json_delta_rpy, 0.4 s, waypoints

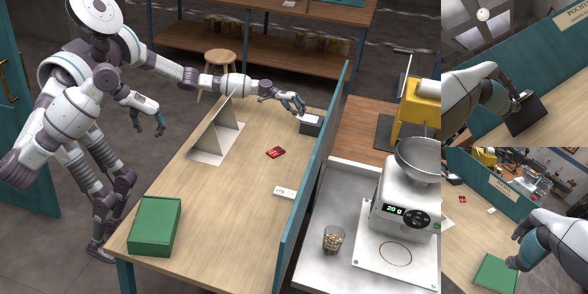R 563 -356 1245, -2 9 -100, 97 25 0, 45, tips 22 25 154, 30 91 155, 6 91 155. L 935 593 868, 72 -18 -67, -64 17 -75, 2, tips 22 -45 153, 30 -68 155, 6 -67 155. Base. Camera 1265 -1463 2135, -29 75 -60, 92 38 3

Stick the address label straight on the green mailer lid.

{"right": {"position": {"x": 0.2, "y": 0.1, "z": -0.1}, "rotation": {"roll": 0.0, "pitch": 0.0, "yaw": -0.1}, "thumb": {"thumb_x": -0.5, "thumb_y": -0.3, "thumb_z": -0.1}, "middle": {"middle_x": 0.0, "middle_y": 0.2, "middle_z": 0.1}}, "left": {"position": {"x": 0.1, "y": 0.1, "z": 4.6}, "grip": 0.00, "thumb": {"thumb_x": 0.0, "thumb_y": -4.3, "thumb_z": -1.9}, "index": {"index_x": 0.0, "index_y": 3.9, "index_z": -1.8}, "middle": {"middle_x": 0.0, "middle_y": 2.4, "middle_z": -1.7}}, "base": {"forward": 0.0, "left": -0.1, "turn_left": 0.0}}
